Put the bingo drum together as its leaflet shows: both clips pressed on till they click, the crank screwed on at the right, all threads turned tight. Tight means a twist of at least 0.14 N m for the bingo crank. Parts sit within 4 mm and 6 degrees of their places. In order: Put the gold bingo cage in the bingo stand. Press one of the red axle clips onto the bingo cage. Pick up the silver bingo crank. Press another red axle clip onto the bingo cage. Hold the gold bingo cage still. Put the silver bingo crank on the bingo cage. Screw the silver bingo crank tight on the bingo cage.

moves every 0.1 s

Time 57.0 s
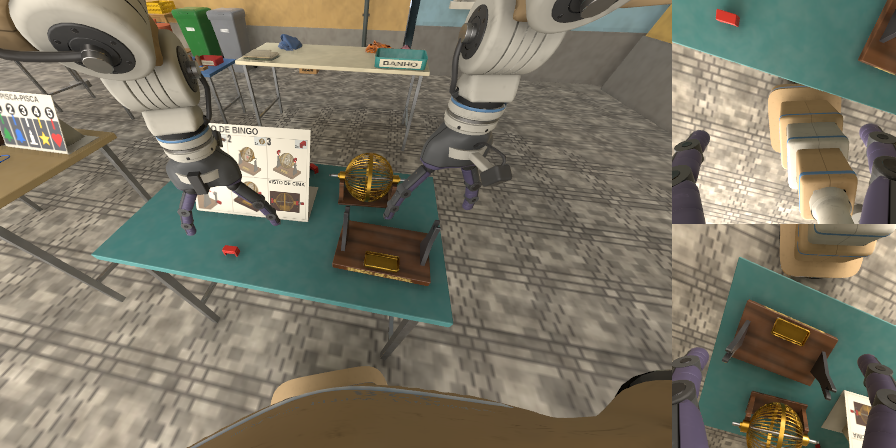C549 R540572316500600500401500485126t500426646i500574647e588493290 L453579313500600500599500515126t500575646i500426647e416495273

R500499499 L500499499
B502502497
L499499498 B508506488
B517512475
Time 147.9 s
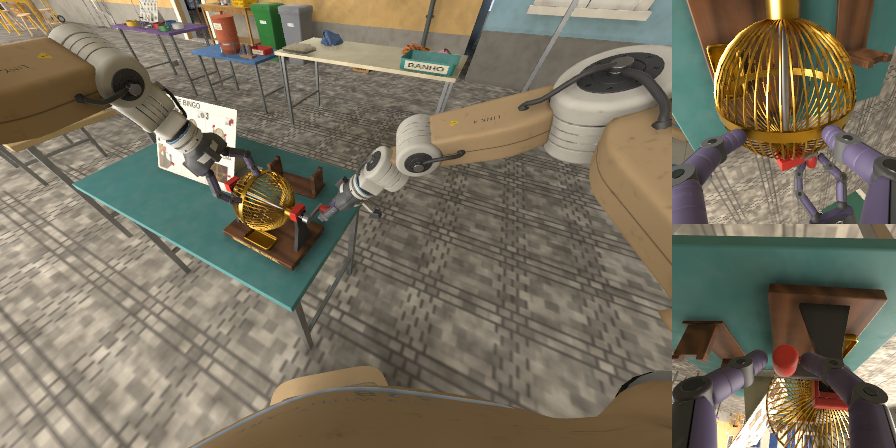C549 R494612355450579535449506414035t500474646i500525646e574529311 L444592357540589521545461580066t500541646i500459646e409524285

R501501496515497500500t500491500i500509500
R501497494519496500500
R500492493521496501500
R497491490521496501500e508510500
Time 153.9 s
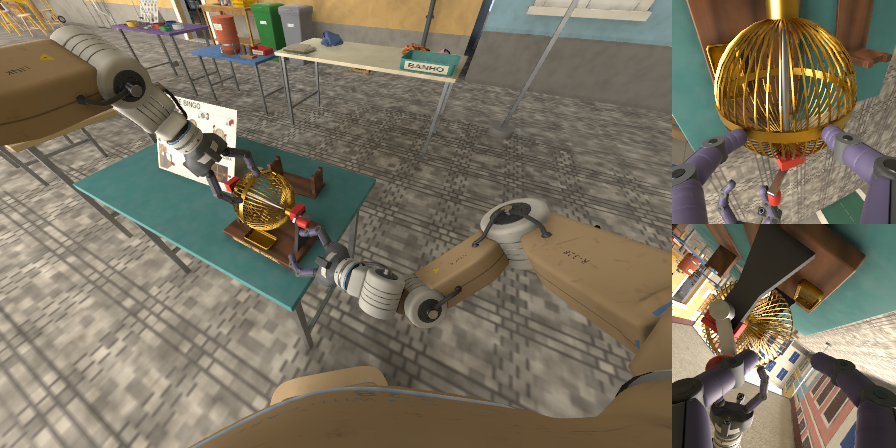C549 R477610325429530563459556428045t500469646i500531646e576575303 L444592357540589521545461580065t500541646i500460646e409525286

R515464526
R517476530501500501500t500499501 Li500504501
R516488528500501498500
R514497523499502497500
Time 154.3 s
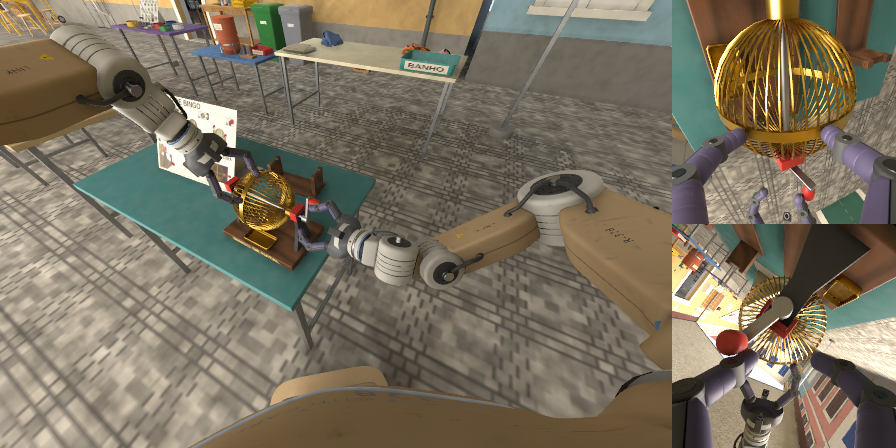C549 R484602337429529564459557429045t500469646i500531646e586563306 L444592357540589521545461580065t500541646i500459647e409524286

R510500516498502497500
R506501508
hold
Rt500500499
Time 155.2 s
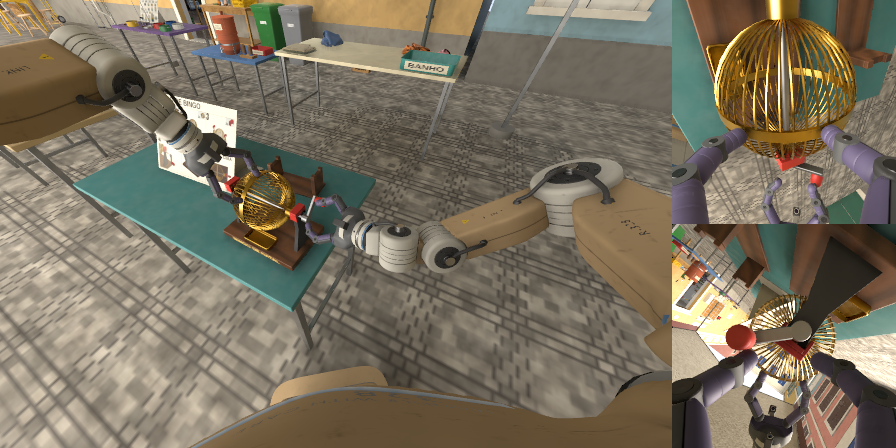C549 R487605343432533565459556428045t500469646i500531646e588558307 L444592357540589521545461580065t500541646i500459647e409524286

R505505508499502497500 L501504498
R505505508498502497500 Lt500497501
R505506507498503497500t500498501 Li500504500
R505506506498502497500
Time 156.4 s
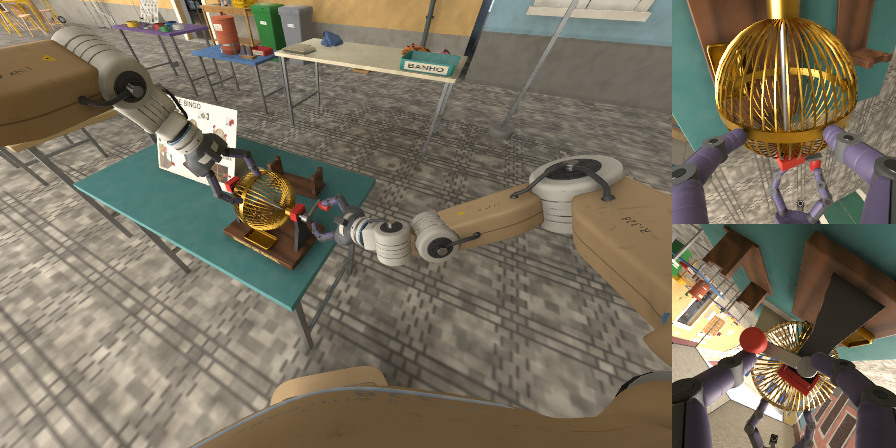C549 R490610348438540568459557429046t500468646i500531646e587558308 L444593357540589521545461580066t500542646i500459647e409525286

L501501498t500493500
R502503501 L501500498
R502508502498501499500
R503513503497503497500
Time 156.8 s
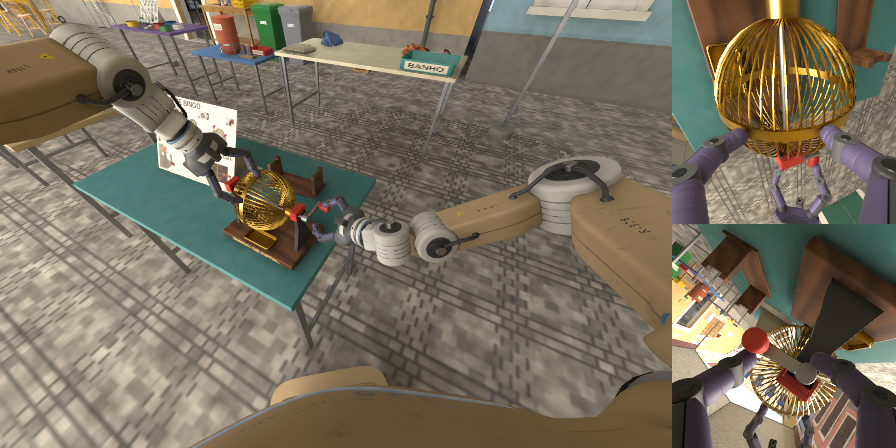C549 R490612349440542568459557428046t500468646i500531646e586558308 L444592357540589521545461580063t500540646i500460647e409524286

R502519502497504495500t500499500
R500524499497504495500e486507501 Lt500496499
R497527494497504495500
R495527490497503496500t500501500 Li500501500
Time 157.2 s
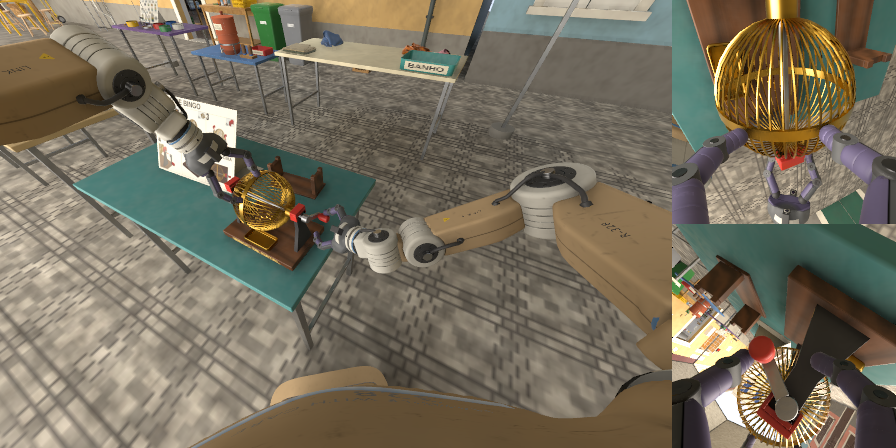C549 R490622348446548569459557429049t500465646i500531646e582561308 L444592357540589521545461580062t500539646i500460647e409524286

R493525485498502497500t500503500 Lt500498500
R491521482t500504500
R490515481t500505500
R492510483t500507499 Lt500498500i500501500
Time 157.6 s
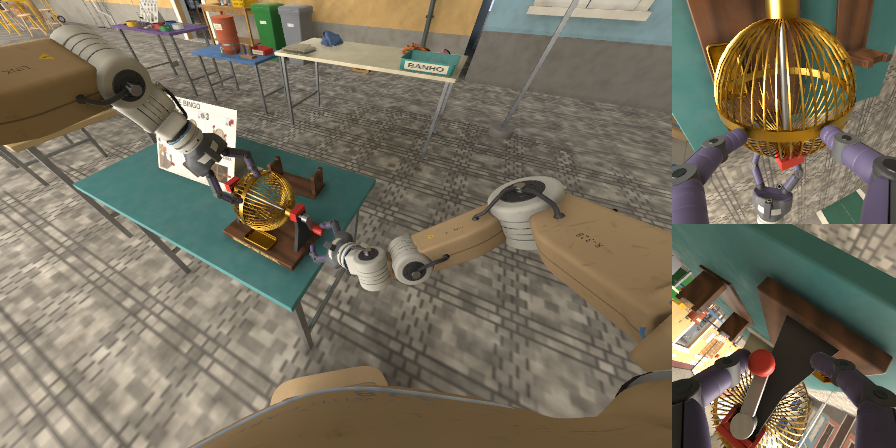C549 R486629342448550570459557429050t500464647i500531646e576566307 L444592357540589521545461580064t500540646i500460647e409524285

R494505488
R497502493t500508499
Rt500508499 Lt500498500
Rt500508499
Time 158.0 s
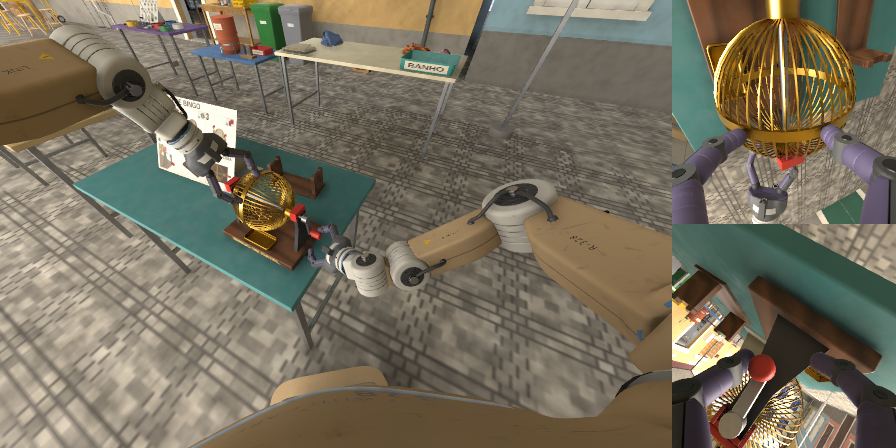C549 R486630341449550570459557429048t500467647i500531646e574568306 L444592357540589521545461580065t500540646i500459646e409524285

Rt500508499
Lt500498500
R500499495t500498499i500509500 L500499498t500507500i500493500
R505499493t500492499i500512500 L500494497t500517500i500483500
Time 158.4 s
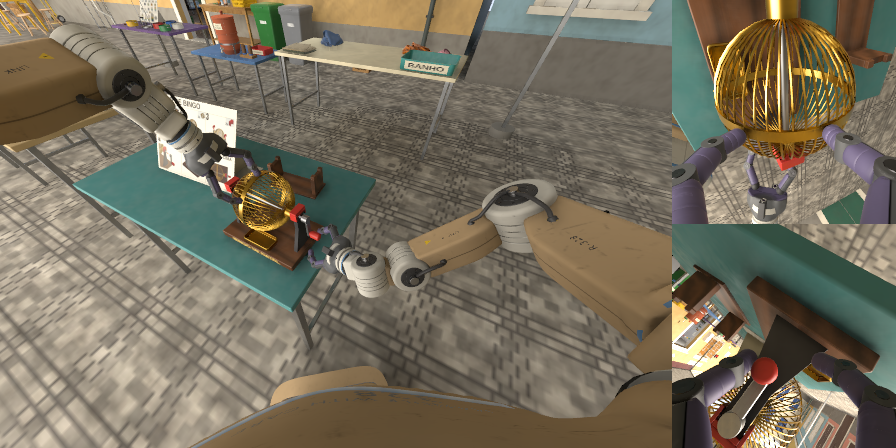C549 R486631340448550569459557428050t500468646i500534646e574568306 L444592357540589521545461580071t500544646i500457647e409524285

R512498490t500489499 L498487495t500518499i500483500
R520496486t500491500 L494479494t500511500i500490500
R522492480e520503496 L486476493t500502500i500498500
R517483474e519509493 L475477492
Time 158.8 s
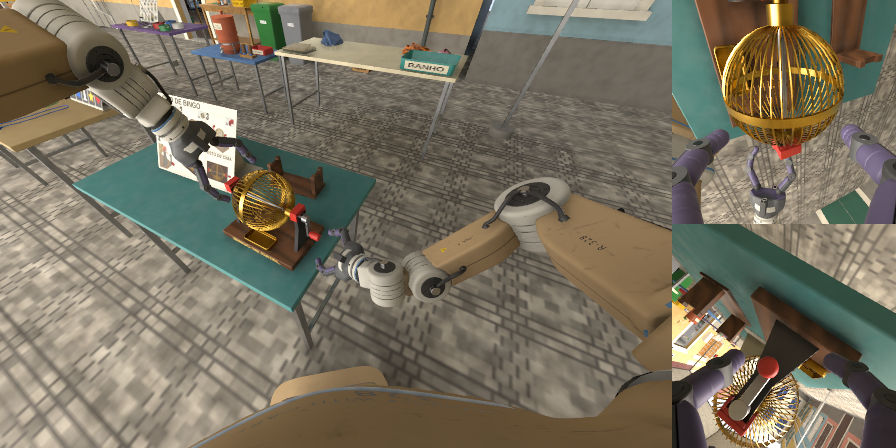C549 R493629334448551569459556428068t500457646i500542646e579567306 L440584355540589521545461580097t500558646i500444647e407520284

R509476470t500499500e512511493 L465480492t500498500
R502474473e500509496 L461484492
R499478478e492509498 L462486493
R499483484e488508499 L468488494
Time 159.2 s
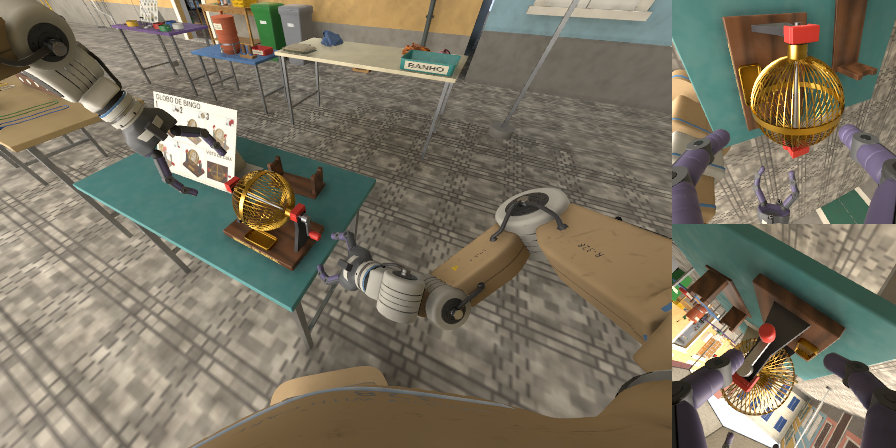C549 R495619324448551569460556428069t500457646i500543646e581570304 L424578353540589521545461580095t500556646i500444647e403516281

R500490490 L476490495
R500495494 L484492495
L490495496
hold
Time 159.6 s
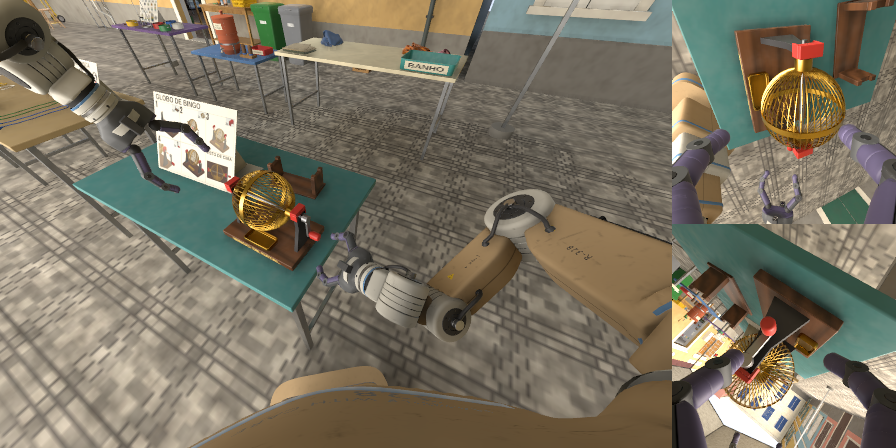C549 R494618323448550569459557428069t500457646i500543646e577571304 L417576352540589521545461580095t500556646i500444647e402514280

hold
hold
hold
hold
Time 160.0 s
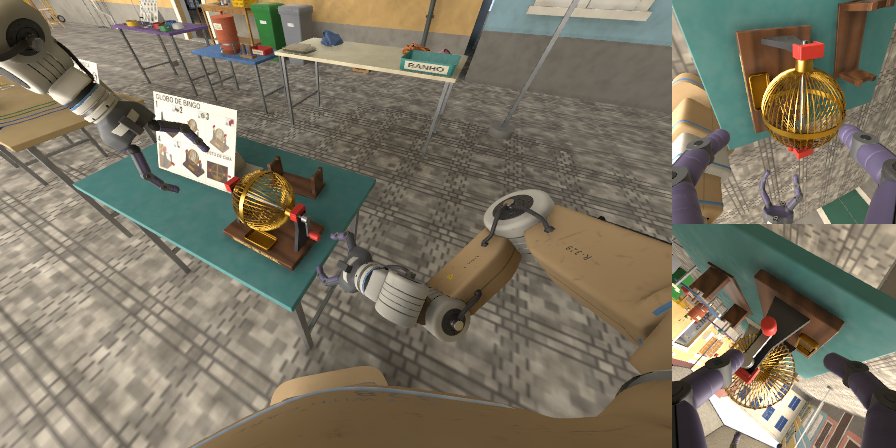C549 R494618323448550569459557428069t500457646i500543646e577571304 L417576352540589521545461580095t500556646i500444647e403514280

hold
hold
hold
hold
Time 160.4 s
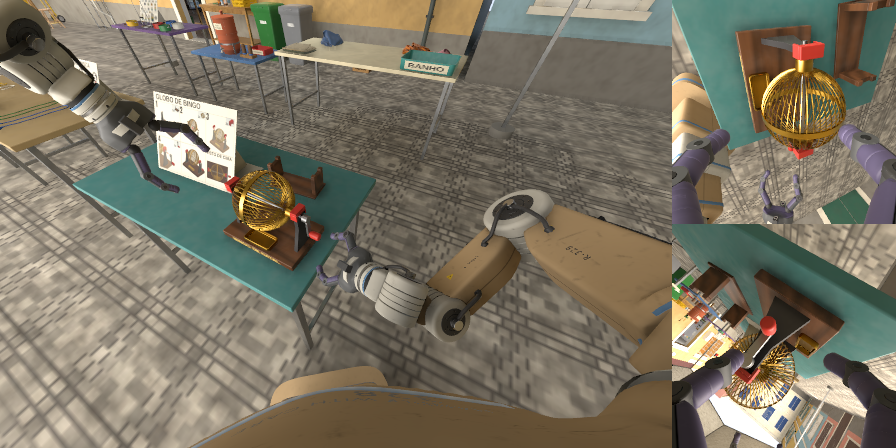C549 R494618323448550569459557428069t500457646i500543646e577571304 L417576352540589521545461580095t500556646i500444647e403514280

hold
hold
hold
hold
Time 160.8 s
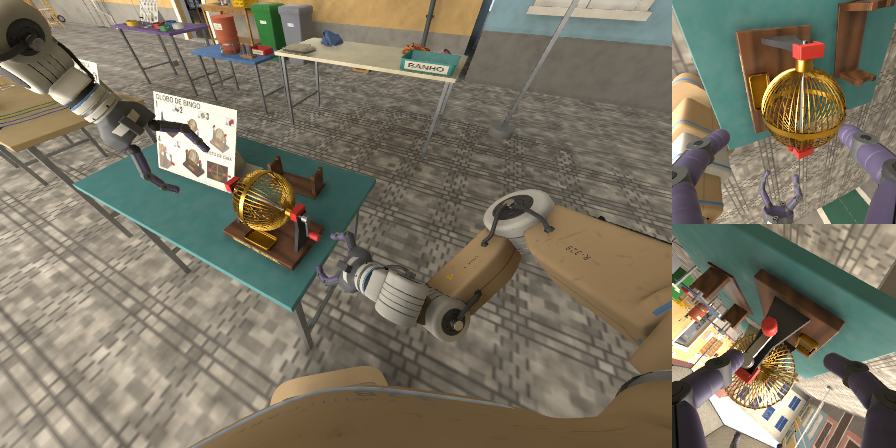C549 R494618323448550569459557428069t500457646i500543646e577571304 L417576352540589521545461580095t500556646i500444647e403514280

hold
hold
hold
hold
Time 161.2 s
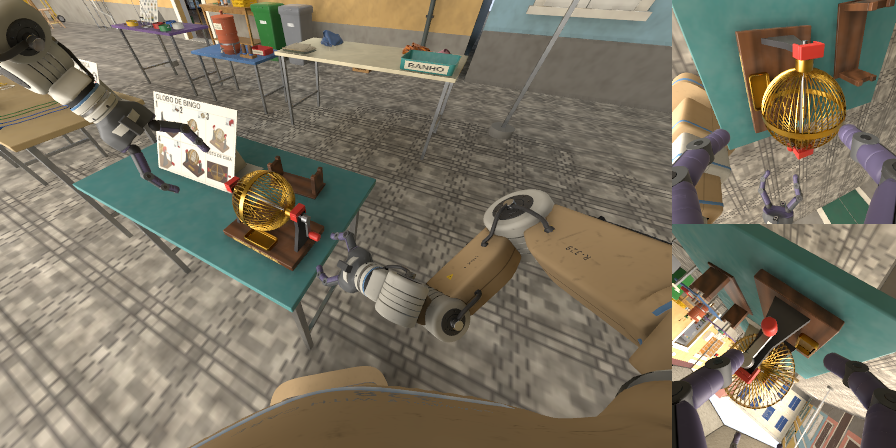C549 R494618323448550569459557428069t500457646i500543646e577571304 L417576352540589521545461580095t500556646i500444647e403514280

hold
hold
hold
hold
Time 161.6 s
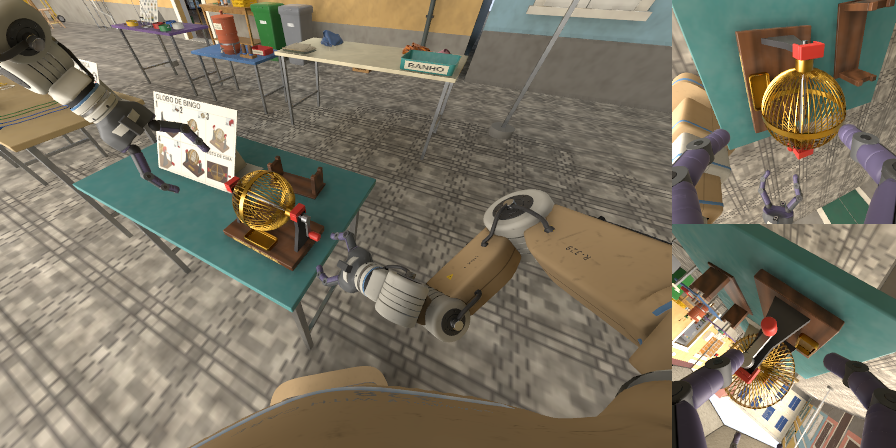C549 R494618323448550569459557428069t500457646i500543646e577571304 L417576352540589521545461580095t500556646i500444647e403514280

done
